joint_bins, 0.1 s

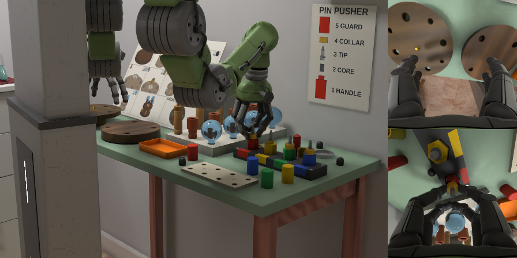R joints -29 -6 36 81 138 134 -10, 431 35 70, 2 15 -99, -99 13 0, 17, tips 18 -16 147, 18 17 147, -18 4 143, -18 -7 143. L joints 69 -31 60 86 65 -153 106, 196 494 109, 0 0 -100, 34 -94 0, 126, tips 18 74 147, 18 -74 147, -18 -74 147, -18 74 147. Torso joints 754. Base. Camera -422 -1125 448, 49 84 -25, 86 -50 0

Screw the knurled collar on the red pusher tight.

126 129 122 135 125 124 173 5 128 128 128 128 128 128 128 128 128 128 128 128 128 128 128 128 128 128 128 255 128 128 128 128 128 128 128 128 128 128 128 128 128 128 128 128
